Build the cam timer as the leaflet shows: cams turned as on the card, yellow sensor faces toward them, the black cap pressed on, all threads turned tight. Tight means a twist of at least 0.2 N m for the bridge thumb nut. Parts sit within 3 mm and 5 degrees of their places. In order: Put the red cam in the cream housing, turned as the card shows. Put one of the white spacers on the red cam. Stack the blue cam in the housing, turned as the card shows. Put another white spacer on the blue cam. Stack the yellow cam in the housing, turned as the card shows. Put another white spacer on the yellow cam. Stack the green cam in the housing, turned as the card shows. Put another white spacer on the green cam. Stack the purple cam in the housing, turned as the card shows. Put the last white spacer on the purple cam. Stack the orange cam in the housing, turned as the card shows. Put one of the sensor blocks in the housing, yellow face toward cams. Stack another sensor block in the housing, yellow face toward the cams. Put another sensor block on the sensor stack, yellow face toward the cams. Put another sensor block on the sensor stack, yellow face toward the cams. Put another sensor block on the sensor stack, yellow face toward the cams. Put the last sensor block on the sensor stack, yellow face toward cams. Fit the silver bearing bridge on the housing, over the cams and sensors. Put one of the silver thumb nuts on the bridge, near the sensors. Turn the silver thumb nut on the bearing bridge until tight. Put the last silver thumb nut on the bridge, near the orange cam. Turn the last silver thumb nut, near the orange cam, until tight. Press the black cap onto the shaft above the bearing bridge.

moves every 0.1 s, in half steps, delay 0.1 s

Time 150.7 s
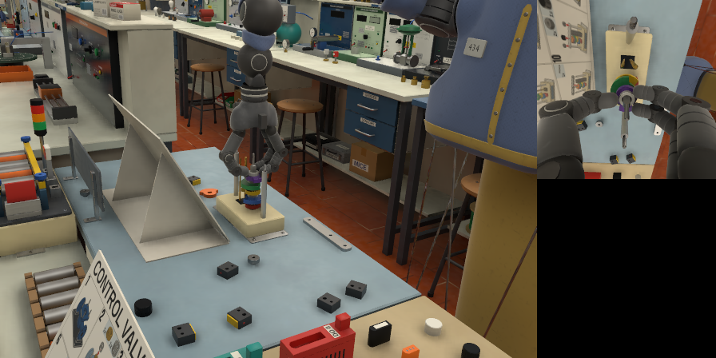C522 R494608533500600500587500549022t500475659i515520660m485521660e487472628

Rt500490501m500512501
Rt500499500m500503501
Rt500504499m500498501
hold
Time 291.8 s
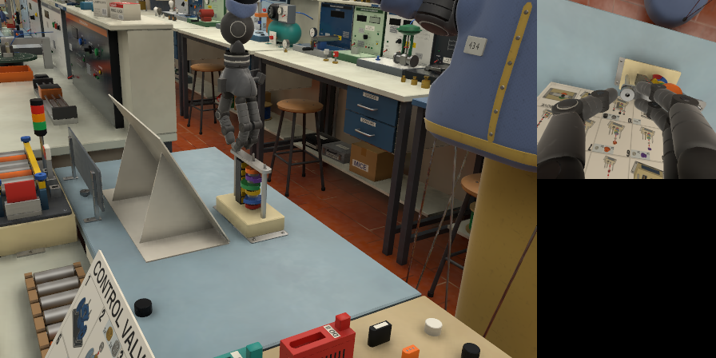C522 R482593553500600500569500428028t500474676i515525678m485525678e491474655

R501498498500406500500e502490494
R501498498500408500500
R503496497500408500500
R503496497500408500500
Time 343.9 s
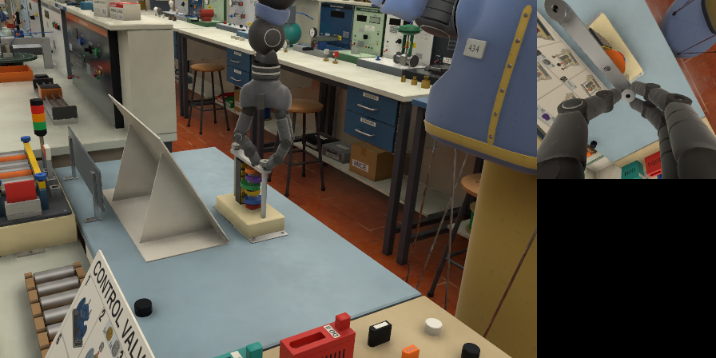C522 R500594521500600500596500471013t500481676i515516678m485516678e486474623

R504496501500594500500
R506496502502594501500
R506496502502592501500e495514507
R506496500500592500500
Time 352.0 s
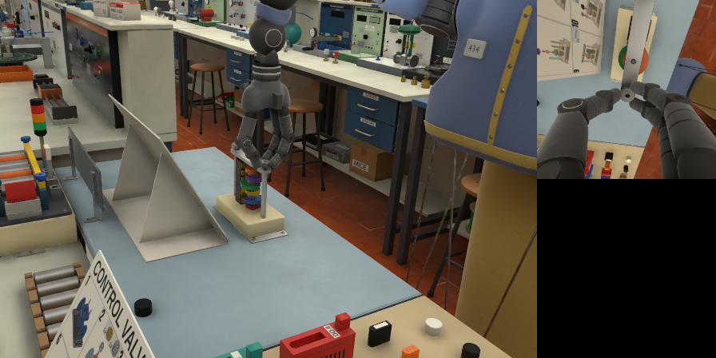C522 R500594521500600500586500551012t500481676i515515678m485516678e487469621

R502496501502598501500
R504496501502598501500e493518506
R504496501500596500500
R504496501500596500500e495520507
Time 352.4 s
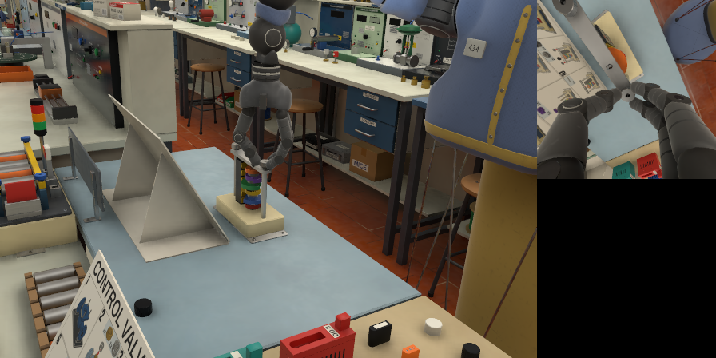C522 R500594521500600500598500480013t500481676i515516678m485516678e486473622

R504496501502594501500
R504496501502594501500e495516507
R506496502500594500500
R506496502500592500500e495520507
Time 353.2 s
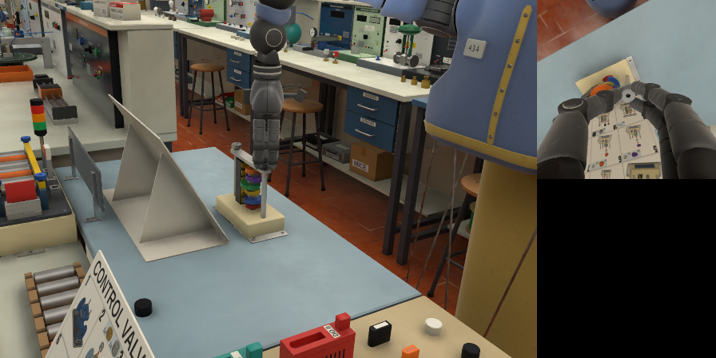C522 R500594522500600500495500400012t500481676i515516678m485517678e484479624

R504496500500592500500e496516505
R504496500500594500500
R504496500500584500500
R504496500500550500500i500489496m500491497
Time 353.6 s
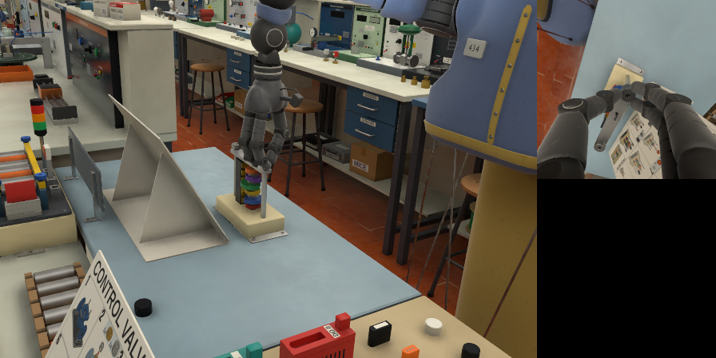C522 R501594522500600500438500422012t500481676i515516678m485517678e483482624

hold
R504496500502502501500
hold
hold
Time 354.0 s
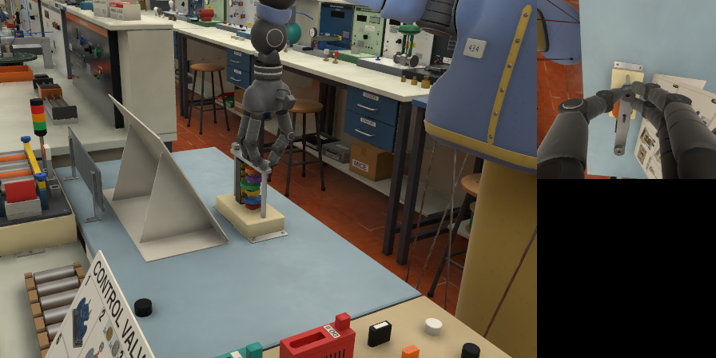C522 R501594521500600500417500445012t500481676i515516678m485517678e483484624

Rt500508497i500492497m500493498e503486503
R504496501500498500500t500502499i500498499m500498499e506476502
R504494501500496500500t500499500i500501500m500501500e506478500
R502492501500490500500t500498500i500502500m500502500e506478500
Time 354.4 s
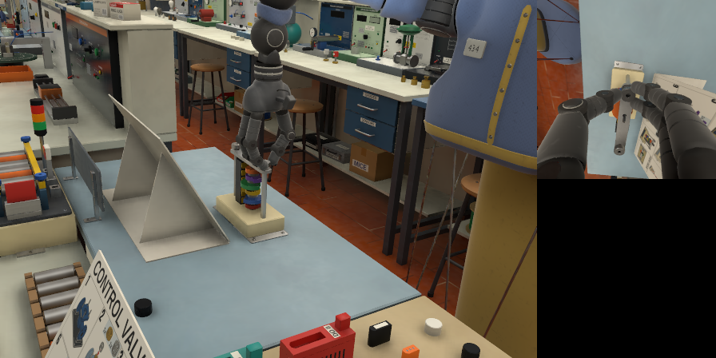C522 R501594521500600500417500445013t500481676i515517678m485517678e484481624

R502494501500462500500t500496500i500503500m500503500e506482502
R502494501500432500500t500495500i500505500m500505500
R502496501500416500500t500495500i500506499m500507499e503488503
R501498498498408499500i500505499m500505499
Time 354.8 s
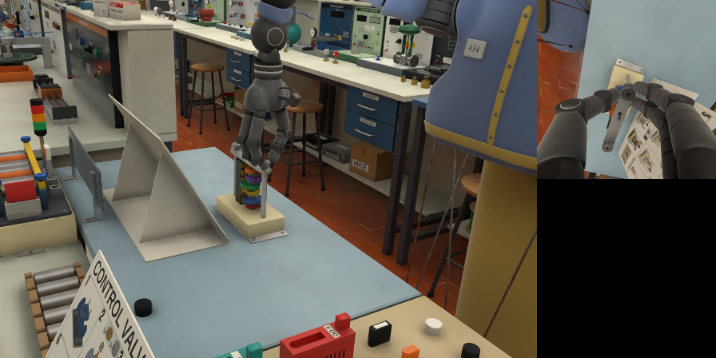C522 R501593522500600500435500424021t500477676i515521679m485521678e485477623

R501498498498406499500i500503500m500502500e503490503
R500498500500406500500i500501500
R501496498500406500500e504488495
R501496498500406500500i500499500
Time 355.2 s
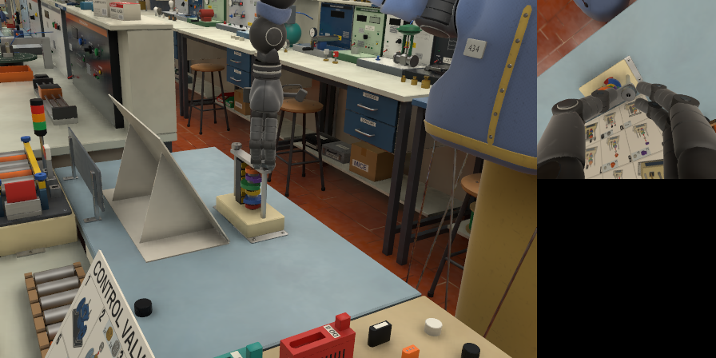C522 R500593522500600500499500400028t500474676i515526678m485525678e486473623

R503496499500408500500e504484500
R503498499500408500500
R501496496500406500500
R501498498500406500500e503490497
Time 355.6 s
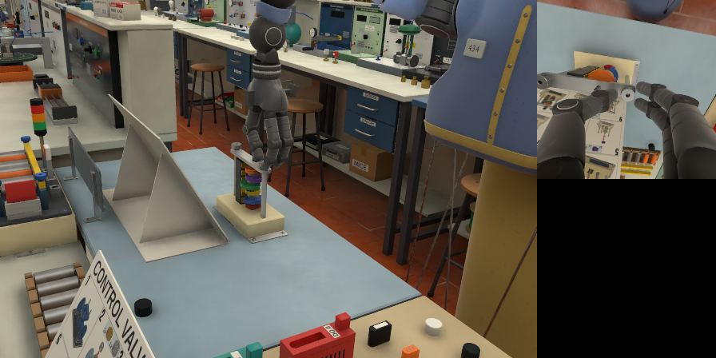C522 R500593522500600500557500418028t500474676i515525678m485525678e487470622

R503498499498410499500e507482498
R503498497498412499500e500498504
R503496497499412502500
R503498499499408502500
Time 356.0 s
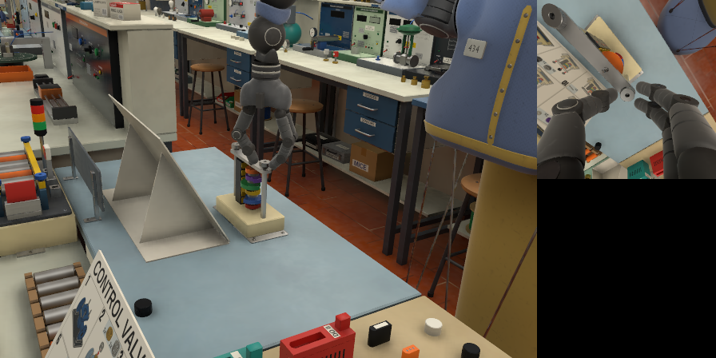C522 R500593521501600500598499482028t500474676i515525678m485525678e488467621

R503496499500404500500
R503496499500402500500e504488495
R503496497500402500500
R505498498500404500500e507484494
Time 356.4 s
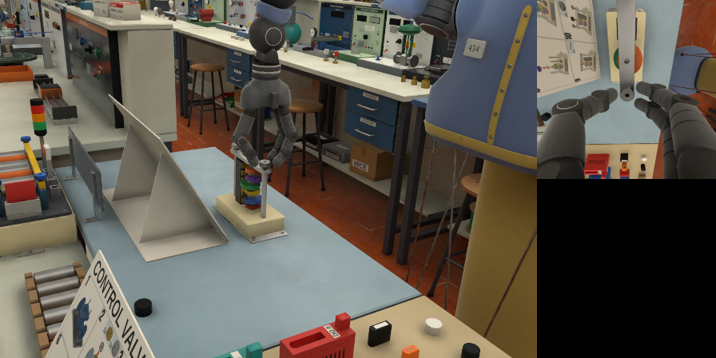C522 R500593521500600500586500551028t500474676i515525678m485525678e489465620

R505498498498404499500
R505496498498402499500e508484497
R504498500500402500500
R504496500500402500500
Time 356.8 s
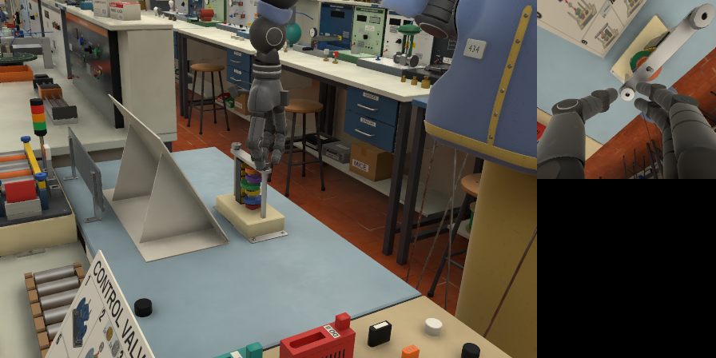C522 R500593521500600500529500596028t500474676i515525678m485525678e490461618

R504496500500402500500e506486496
R504498500498404499500e508480495
R504498500498404499500
R504496500500402500500
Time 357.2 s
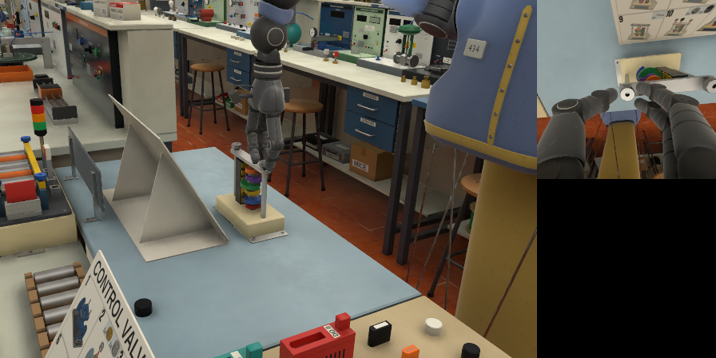C522 R501593521500600500457500590028t500474676i515525678m485525678e492456616

R504496501500402500500e509482493
R504498501500402500500
R504496501500402500500
R504498501498414499500
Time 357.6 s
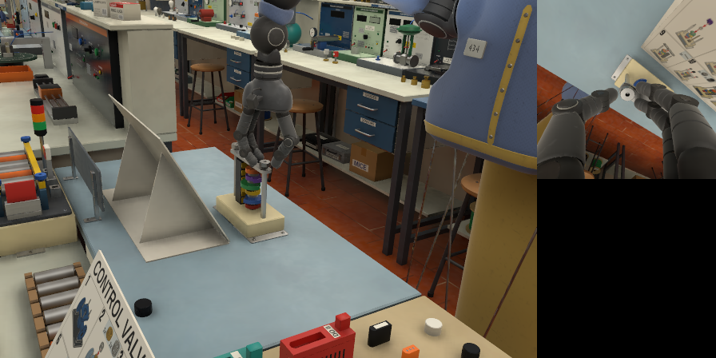C522 R501593521500600500407500538028t500474676i515525678m485525678e495452614

R502500501498434499500e497506507
R502500501500460500500
R503500499500484500500
hold
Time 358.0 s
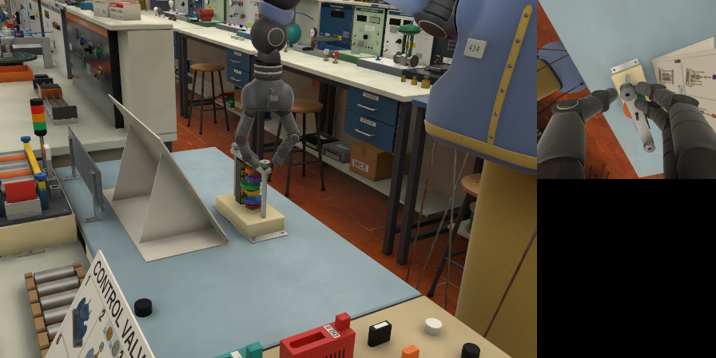C522 R501594521500600500401500488028t500474676i515525678m485525678e495451614

hold
hold
Rt500504500i500495500m500495500
hold
R503496499502502501500i500495500m500495500
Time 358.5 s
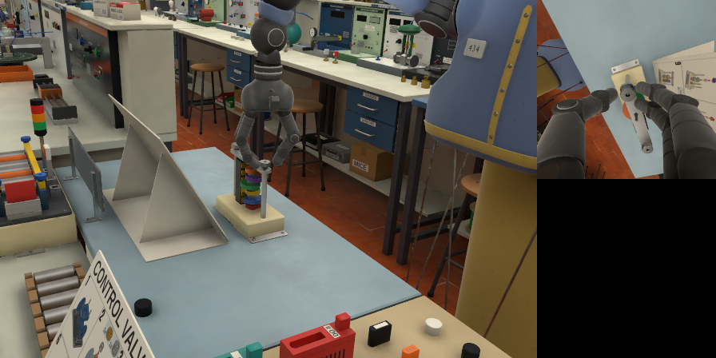C522 R501594521500600500401500487027t500475676i515524678m485524678e495451614

R503496499502504501500t500504501i500495500m500495500
R504498500500504500500i500495500m500495500
R504498500500508500500t500504500i500495500m500495500
R503498499500534500500t500501500i500499500m500499500
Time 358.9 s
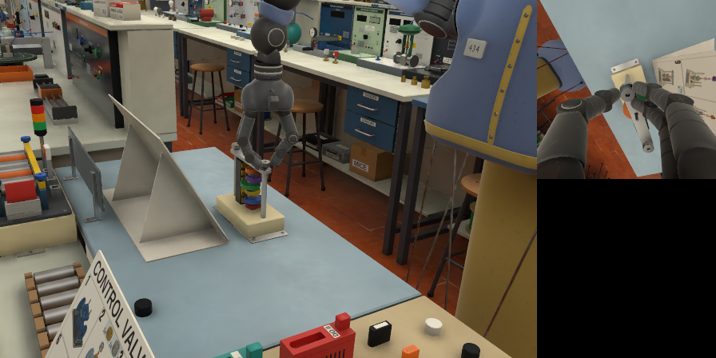C522 R501594521500600500401500489016t500479677i515518678m485518678e495451614

R503498499500562500500t500506497i500496498m500496498e479544516
R503498499500580500500t500510496i500493497m500492497e473560522
R503500499500586500500t500513495i500490496m500490496
R503498499501588503500
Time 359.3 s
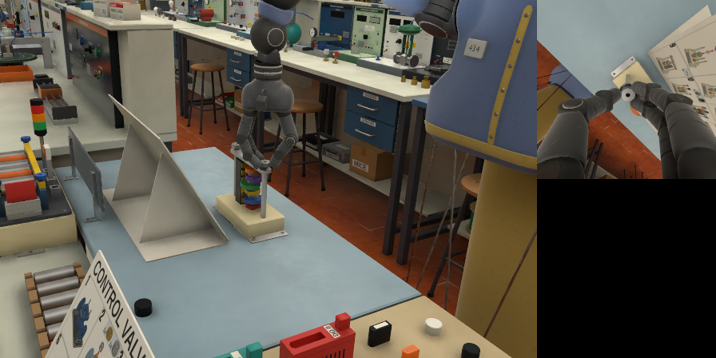C522 R501594521501600500404501529014t500480676i515517678m485517678e492458617

R503496499501592503500t500513495m500491497
R501498498502596501500i500491497e492520505
R501498498500596500500
R501498498500596500500
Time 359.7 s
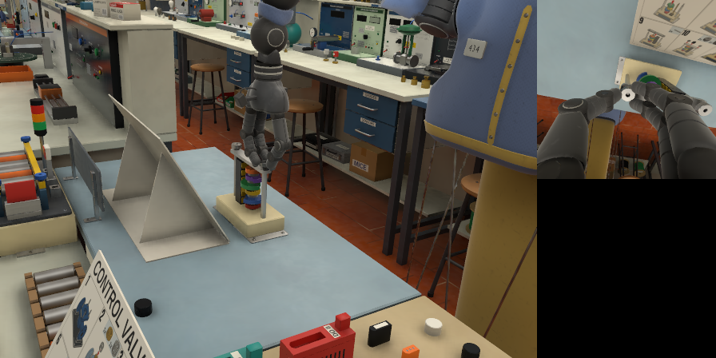C522 R501594521500600500445500584013t500481676i515517678m485516678e489463619

R500498500502598501500e492520505
R500498500502598501500
R502498501502596501500
R502496501502592501500e497508503
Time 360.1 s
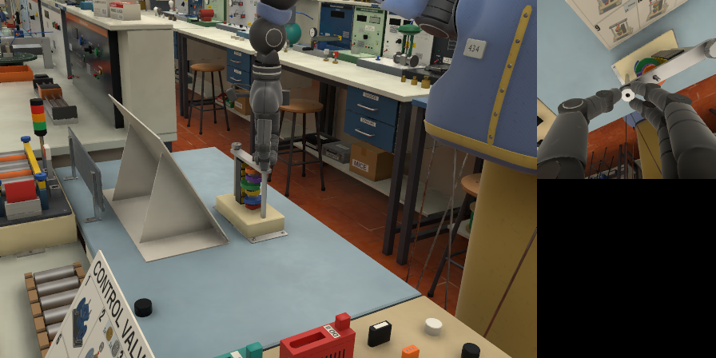C522 R500594520500600500515500599013t500481676i515516678m485516678e488467620

R502498501502590501500e501496498
R502498501501592503500
R501496503501596503500e495516509
R501498503500598500500
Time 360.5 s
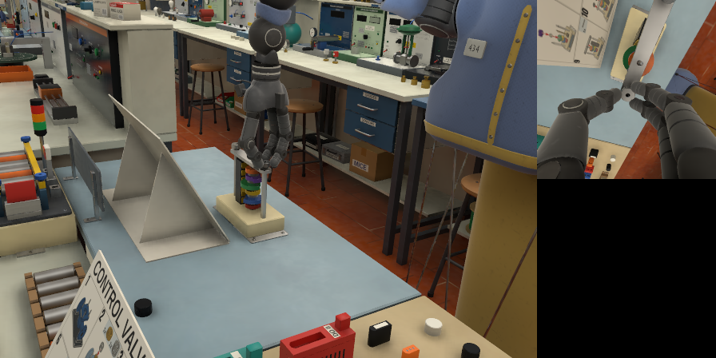C522 R500594521500600500575500566013t500481676i515516678m485516678e487468620

R503498503500598500500e494518511
R503498503502596501500
R504498501502596501500
R504496501500598500500e495520509
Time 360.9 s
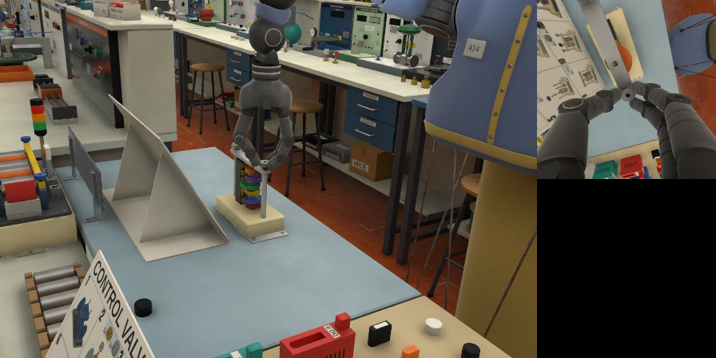C522 R500594521500600500600500507013t500481676i515516678m485516678e486472622

R503498503500598500500
R506498502500596500500e495518507
R506496502502596501500
R506496502502594501500
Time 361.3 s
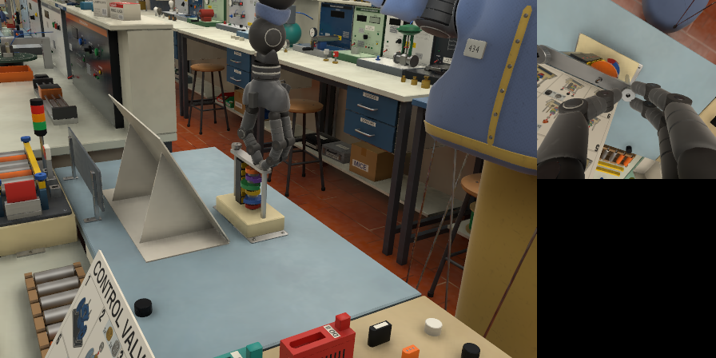C522 R500594521500600500579500438013t500481676i515516678m485516678e485475623

R506498500500592500500e496516505
R506498500500592500500
R506496500500594500500
R504498500500594500500e497514503
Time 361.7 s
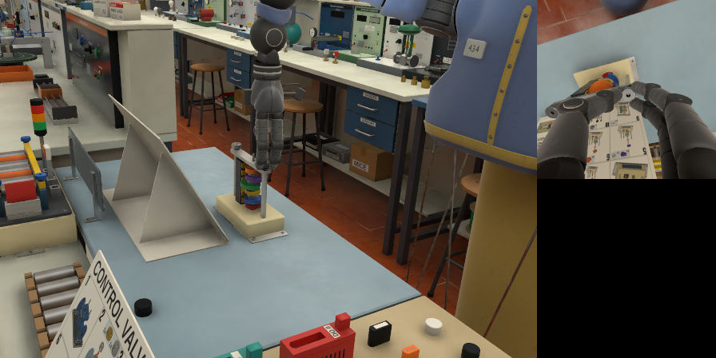C522 R500594522500600500520500402013t500482676i515517678m485517678e484478624

R504498500500592500500
R505496498502592501500
R505498498503594499500e495516502
R505498498500582500500
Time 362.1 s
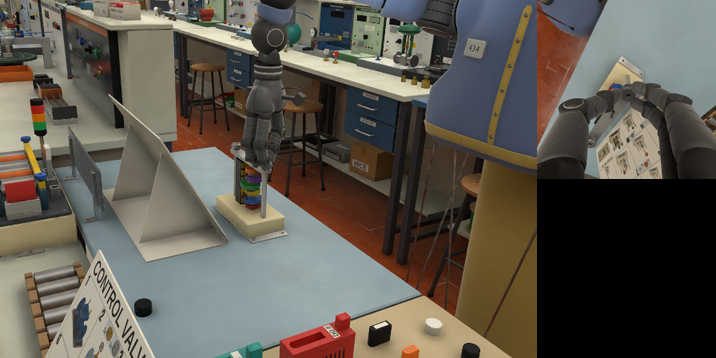C522 R501594522500600500444500417013t500482676i515517678m485517678e483482624

R504496500500546500500
R503496499500514500500
R503498499
hold
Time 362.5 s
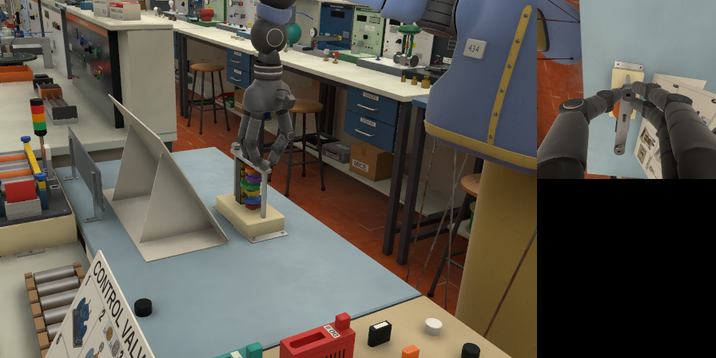C522 R501594521500600500417500445013t500482676i515517678m485517678e483483624

Rt500507497i500493497m500493497
Rt500502499i500498499m500498499e502490501
R503496499500498500500t500499500i500501500m500501500e504480500
R504494501500496500500t500498500i500503500m500503500e506478500
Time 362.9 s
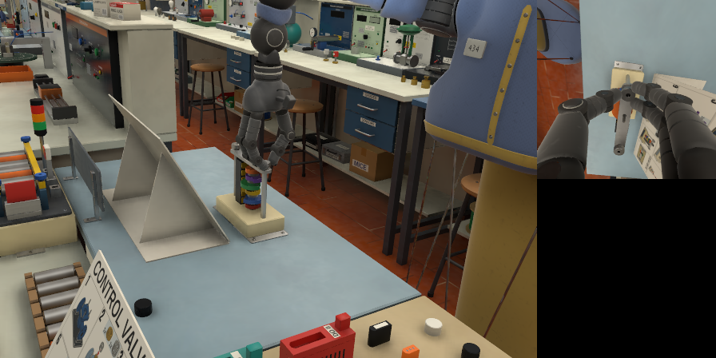C522 R501594521500600500417500444014t500481676i515517678m485517678e483482624

R504494501500486500500t500497500i500504500m500504500e506480500
R502494501500458500500t500495500i500506500m500506500
R501494498500430500500t500495500i500506500m500507500e504486501
R500498500500414500500i500504500m500505500
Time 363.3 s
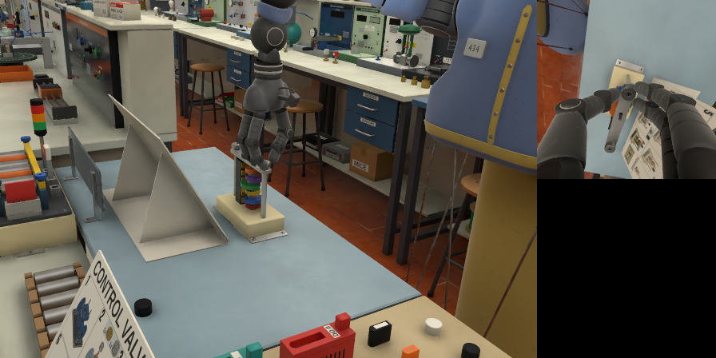C522 R501593522500600500432500427023t500477676i515523678m485522678e485477623

R502498501500408500500i500501500m500502500
R502496501500406500500e503488503
R501496498498406499500m500499500
R501496498498408499500e504486500
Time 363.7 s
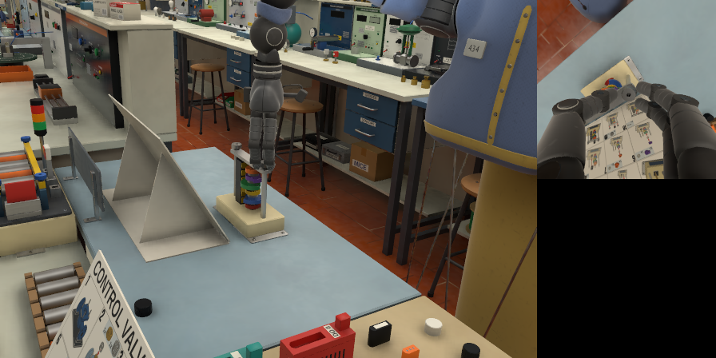C522 R500593522500600500494500400028t500474676i515525678m485526678e486474623

R501498498500408500500
R501498498500406500500
R501498498500406500500e505486498
R501496498500406500500
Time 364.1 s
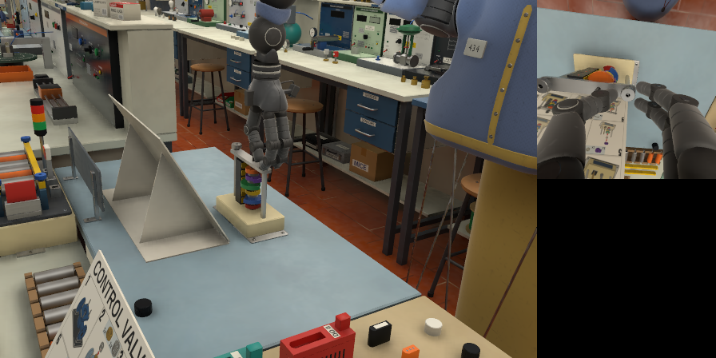C522 R500593522501600500560500420028t500474676i515525678m485525678e486471622

R503496497500408500500
R503498497498410499500e504488500
R503498499498412499500e500498504
R503496499499410502500
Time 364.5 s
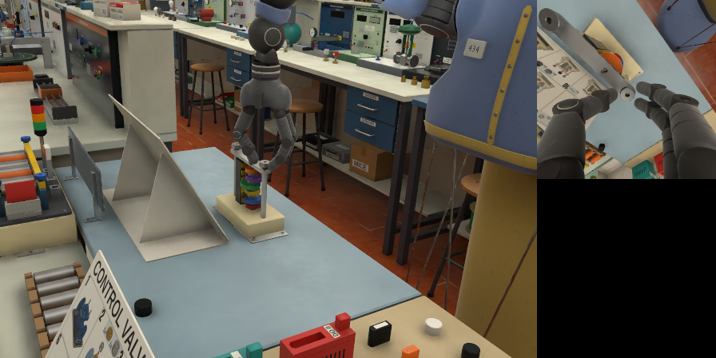C522 R500593521501600500597499477028t500474676i515525678m485525678e488467621

R503498499499408502500
R503496497500404500500
R503496497500402500500e504490495
R503496497498402499500e507486494
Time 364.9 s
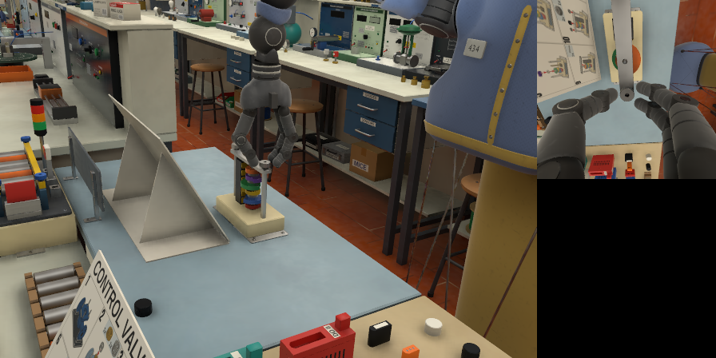C522 R500593521500600500589500546028t500474676i515525678m485525678e488466620

R505498498498402499500
R504498500500404500500e507484494
R504498500500404500500
R505496498500402500500e507482494
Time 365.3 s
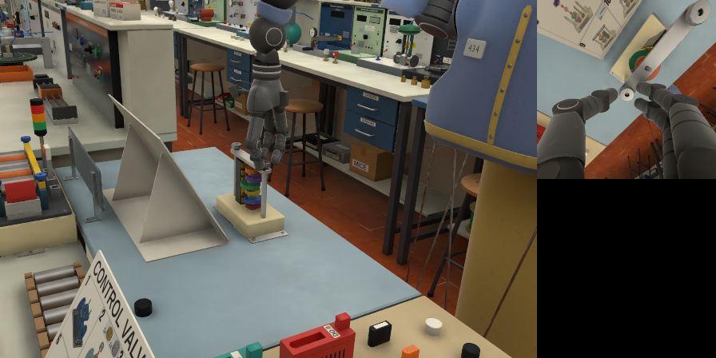C522 R500593521500600500534500594028t500474676i515525678m485525678e490462618

R504496500498402499500
R504496500498402499500e508482497
R504498501500404500500
R504496500500404500500
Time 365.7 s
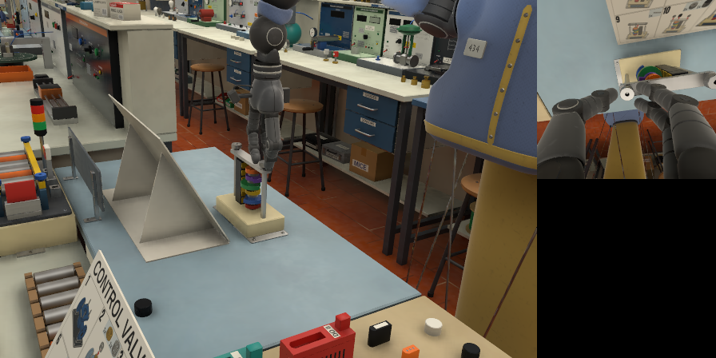C522 R501593521500600500462500592028t500474676i515525678m485525678e492457617

R504498500500402500500e508484495
R504498500498402499500
R504498501498402499500e510482495
R504496501500404500500
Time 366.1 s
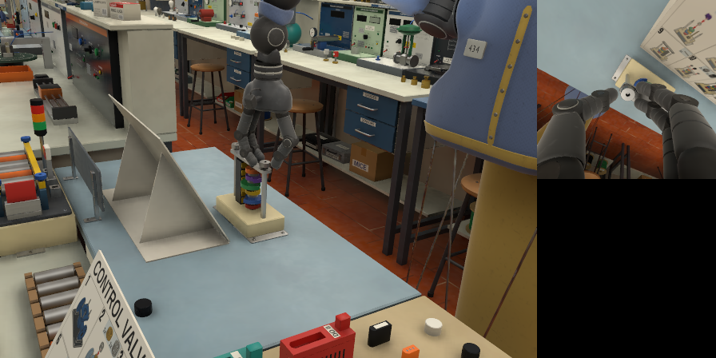C522 R501594521500600500410500543028t500474676i515525678m485525678e494453615

R504498501500418500500e500500500
R504502501500438500500
R502502501500464500500
hold
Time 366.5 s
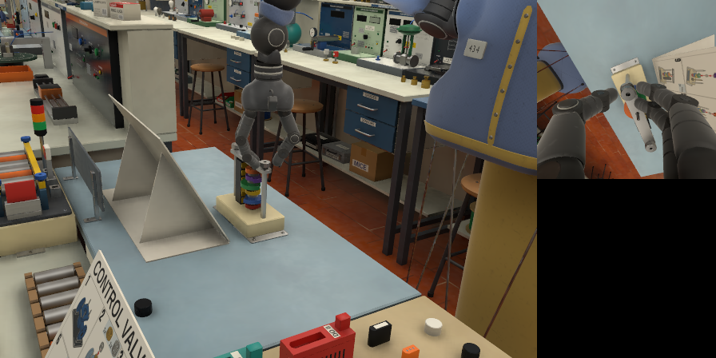C522 R501594521500600500401500489028t500474676i515525678m485525678e495451614

hold
Rt500501500i500498500m500498500
R503498499500502500500t500504500i500494500m500495500
R503498499500504500500m500495500
Rt500504500i500494500m500495500
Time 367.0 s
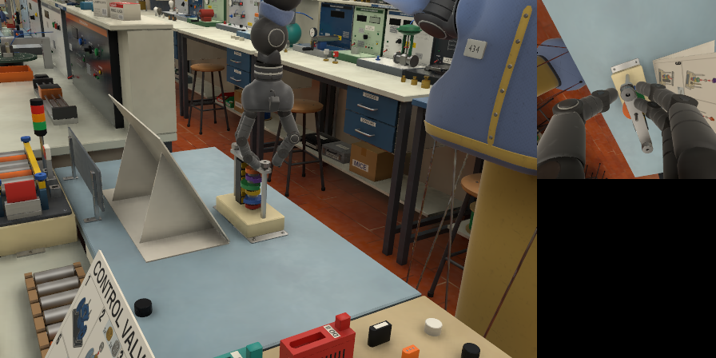C522 R501594521500600500401500487025t500475676i515523678m485523678e495451614

R502498501500502500500t500504500i500494500m500495500
R504496500500508500500t500504500i500494500m500495500
R504496500500536500500t500499500i500499500m500495500
R503498497500566500500t500501500i500497499m500499500e478542517
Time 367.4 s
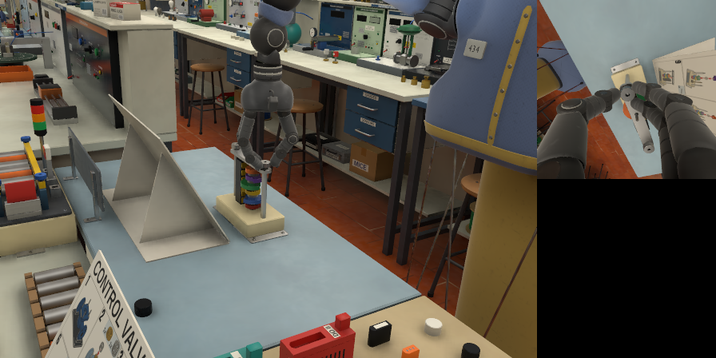C522 R501594521500600500400500491016t500479677i515518679m485518678e495451614

R503498499502582501500t500510496i500490496m500492496e470558523
R503498499502588501500t500520492i500483493m500484493
R503498497501592503500t500527487i500478490m500479490
R503498497501596503500m500481492e489522511
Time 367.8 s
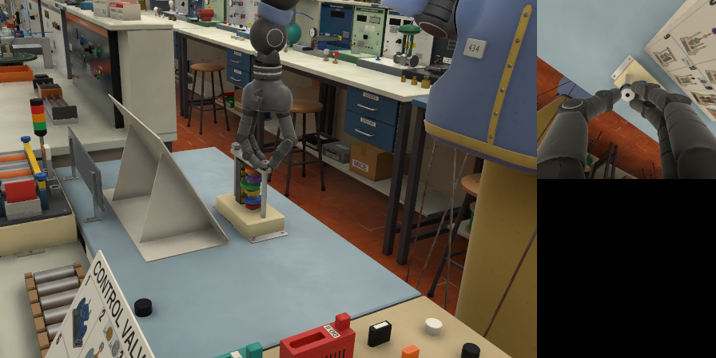C522 R501594521501600500411501546013t500481676i515516678m485516678e491460617

R503498499500596500500t500525488m500481492
R501496498500598500500
R501498498502598501500e492520505
R500498500502598501500
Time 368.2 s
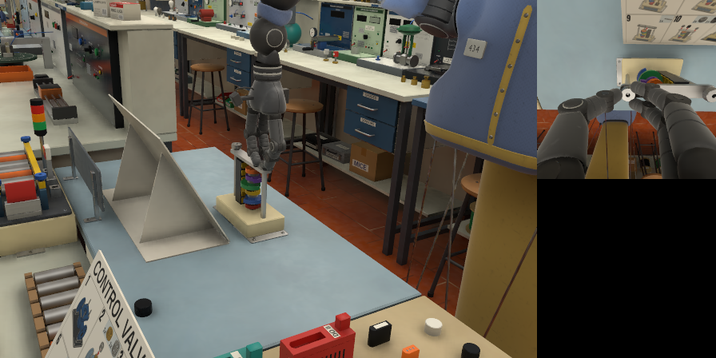C522 R501594520501600500464501593011t500482676i515516678m485515677e489465619

R500496500502596501500
R500496500502596501500e492518510
R501498503501594503500e499500502
R502498501501592503500e500500500
